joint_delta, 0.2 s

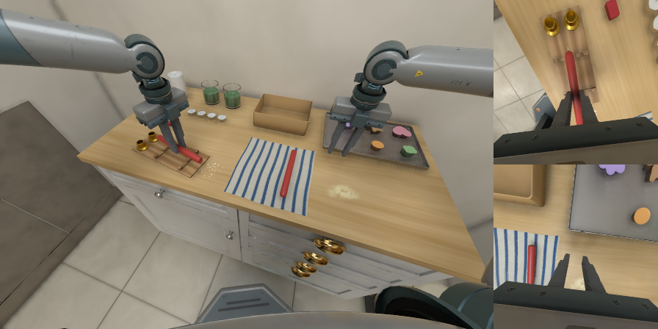R joints 113 61 -109 118 -80 86 -100, 514 -341 204, 0 0 -100, -42 -91 0, 31. L joints 118 33 -118 108 109 -73 116, 573 167 214, 0 0 -100, 76 -64 0, 19. Torso joints 647. Base. Head -6 49. Camera 132 -9 608, 65 -7 -75, -10 -99 0

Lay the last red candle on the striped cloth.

R499500500500500499500500 L488458529501501497439481 B500500500
